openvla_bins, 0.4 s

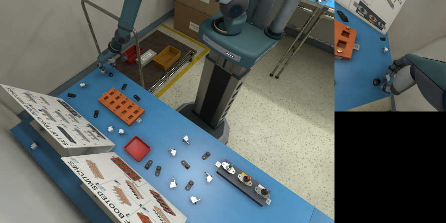R -331 -249 1100, -5 39 92, -98 16 -12, 31, tips 15 24 124, 24 70 125, 6 69 125. Base. Camera 870, 2 -53 -85

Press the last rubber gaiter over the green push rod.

127 135 140 128 128 128 81 128 128 128 128 128 128 128 128 128 128 128 128
